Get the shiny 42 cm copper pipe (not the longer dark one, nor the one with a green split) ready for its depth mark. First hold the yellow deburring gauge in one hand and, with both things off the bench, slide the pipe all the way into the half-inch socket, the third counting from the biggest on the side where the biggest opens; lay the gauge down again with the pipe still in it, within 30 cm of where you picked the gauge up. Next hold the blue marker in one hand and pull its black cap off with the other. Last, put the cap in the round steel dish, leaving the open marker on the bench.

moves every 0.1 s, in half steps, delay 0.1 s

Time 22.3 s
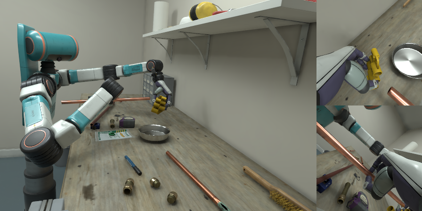C513 R448565508499580560470443577000t518537604i519560604m507532570r492529564l483531556e417582407 L510571530471591472404472507043t516482621i522419623m504429622r488429620l472427608e431537589

L476494496503486488500
L476496494501492491500
L483498494500496496500
Li499527496
hold
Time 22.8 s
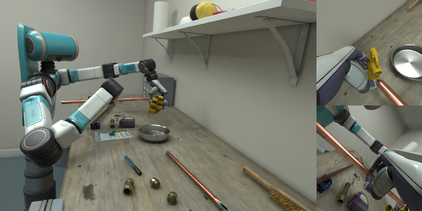C513 R448565508499580560470443577000t518537604i519560604m507532570r492529564l483531556e417582407 L505570529481594472402480498044t518482622i520419623m504429622r488429620l472427608e429535596

hold
Lt502469490i500530495
hold
hold
L497498501t501469489i499528495
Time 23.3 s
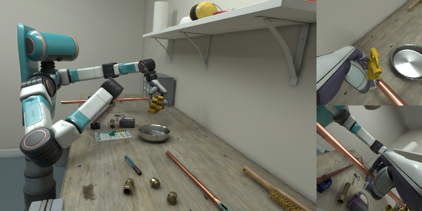C513 R449565508499580560470443577000t518537604i519560604m507532570r492529564l483531556e418582407 L505571529481594472402479498044t517482622i521419623m504429622r488429620l472427608e429535596

L496498500
hold
L500498500
L501500498t504469490i499527496
hold
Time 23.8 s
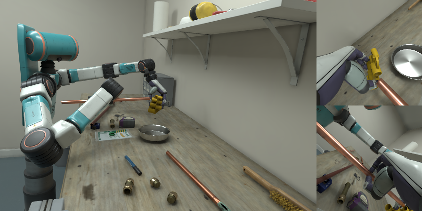C513 R448565508499580560470443577000t518537604i519560604m507532570r492529564l483531556e417582407 L505571529481594472402479498044t515482621i521419623m504428622r488429620l472427608e429535596

L494498498
L490498501i499530495m501501500
L487496501
L489496502
L493498500i498528495
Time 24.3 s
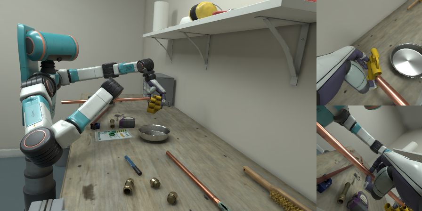C513 R448565508499580560470443577000t518537604i519560604m507532570r492529564l483531556e417582407 L503570529481594472402480498044t516482622i522419623m504428622r488429620l472427608e428535598

L493498500
L492496505
L495494508
L496494509
L496494509
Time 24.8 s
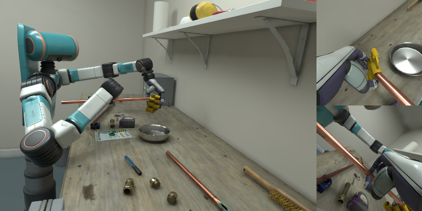C513 R448565508499580560470443577000t518537604i519560604m507532570r492529564l483531556e418582407 L502570530481594472402480498044t516482622i522419623m504428622r488429620l472427608e427535600

L493494510500492496500
L491494511501480491500
L489494510502472489500
L490494508505470489500e489474510
L491494506505470489500
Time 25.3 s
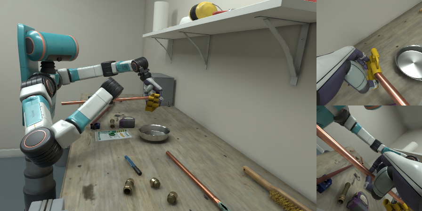C513 R448565508499580560470443577000t517537604i519560604m507532570r492529564l483531556e418582407 L500569533494595471403487480044t516482622i522419623m504428622r488429620l472427608e425531604

L491494503504474491500
Rt504525476i506474479 L489498502503476492500
L489496502503478492500
L487496499503480492500
L489498498502484494500
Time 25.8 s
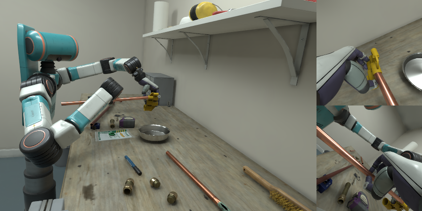C513 R448565507499580560470443577000t517537604i519560604m507532570r492529564l483531556e417582407 L498568533508596474409496458044t516482622i522419623m504428622r488429620l472427608e424527603

L490500501502488494500
L487498499502490497500
L488498497
L489500495
L489500495500500500500
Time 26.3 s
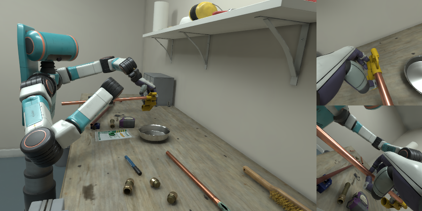C513 R448565508499580560470443577000t517537604i519560604m507532570r492529564l483531556e418582407 L495568533513596476413499451044t516482622i522419623m504428622r488429620l472427608e424526603

L489498495
L490498493
L491500496
L489500495t504469490i498527496
L489498495
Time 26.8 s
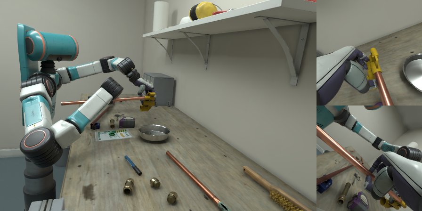C513 R448565508499580560470443577000t518537604i519560604m507532570r492529564l483531556e417582407 L493568532513596476413499451044t517481622i521418623m504428622r488429620l472427608e424526603

L488498492t502471490i498526496
L487500491e496492502
L485500493
R500498500500500500500 L502498501t501474491m501504499
L504498500
